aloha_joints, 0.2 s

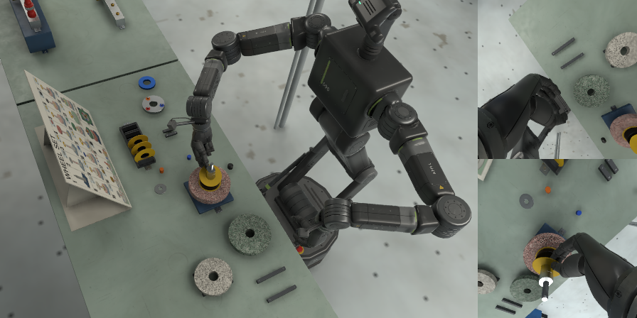R joints 70 28 -74 79 84 -78 137, 523 -38 983, 0 83 -55, 0 -55 -83, 0, tips 15 41 124, 24 54 125, 6 54 125, -10 43 56, -22 42 51. L joints 87 78 -90 111 97 -78 125, 393 320 1046, 8 -75 -65, 1 -65 76, 43, tips 15 -18 125, 21 -76 125, 4 -76 125, -12 -77 122, -28 -79 109. Torso joints 392. Base. Camera 965 696 2294, -35 -45 -82, -87 48 11
[1.510, 1.369, -1.565, 1.933, 1.685, -1.362, 2.175, 0.45, 0.015, -0.018, 0.125, 0.021, -0.076, 0.125, 0.004, -0.076, 0.125, -0.012, -0.077, 0.122, -0.028, -0.079, 0.109, 1.217, 0.484, -1.299, 1.380, 1.471, -1.354, 2.393, 0.00, 0.015, 0.041, 0.124, 0.024, 0.054, 0.125, 0.006, 0.054, 0.125, -0.010, 0.043, 0.056, -0.022, 0.042, 0.051, 0.392, 0.000, 0.000, 0.000]

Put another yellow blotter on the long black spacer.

[1.508, 1.369, -1.566, 1.932, 1.684, -1.359, 2.175, 0.45, 0.015, -0.018, 0.125, 0.021, -0.076, 0.125, 0.004, -0.076, 0.126, -0.012, -0.077, 0.122, -0.028, -0.079, 0.109, 1.258, 0.445, -1.356, 1.362, 1.436, -1.398, 2.438, 0.00, 0.016, 0.050, 0.121, 0.023, 0.050, 0.124, 0.006, 0.050, 0.123, -0.010, 0.043, 0.055, -0.021, 0.042, 0.051, 0.393, 0.000, 0.000, 0.000]
